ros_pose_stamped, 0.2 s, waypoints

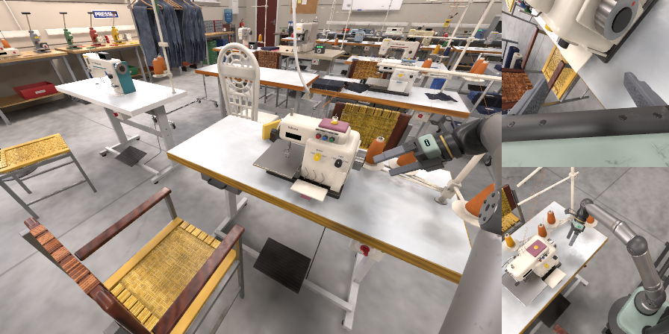R 612 105 948, -7 72 -69, 62 -51 -60, 110. Base. Camera 6 196 1304, 67 42 -61, 53 -85 0
pose: {position: {x: 0.6120, y: 0.1046, z: 0.9479}, orientation: {x: -0.863, y: -0.315, z: -0.099, w: 0.383}}
gripper: {position: 0.1100}
base: {forward: 0.0000, left: 0.0000, turn_left: 0.000}

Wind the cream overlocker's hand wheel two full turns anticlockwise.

pose: {position: {x: 0.6635, y: 0.1031, z: 0.9228}, orientation: {x: -0.874, y: -0.190, z: -0.085, w: 0.440}}
base: {forward: 0.0001, left: -0.0002, turn_left: 0.000}
